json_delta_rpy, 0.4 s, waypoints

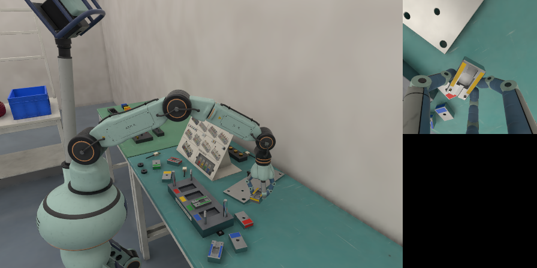R 562 -323 88, 1 -1 -100, 43 -90 2, 35, tips 0 -37 147, 11 16 141, -10 16 141. Base. Camera -96 -1035 765, 44 81 -39, 88 -48 -2

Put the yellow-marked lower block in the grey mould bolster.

{"arm": {"position": {"x": -89.1, "y": 75.9, "z": 5.7}, "rotation": {"roll": 0.2, "pitch": 0.6, "yaw": -10.5}, "grip": 0.14, "thumb": {"thumb_x": 0.0, "thumb_y": 29.8, "thumb_z": -11.2}, "index": {"index_x": -8.6, "index_y": -16.0, "index_z": -6.9}, "middle": {"middle_x": 9.8, "middle_y": -16.0, "middle_z": -7.9}}, "base": {"forward": -0.1, "left": 0.0, "turn_left": 0.0}}
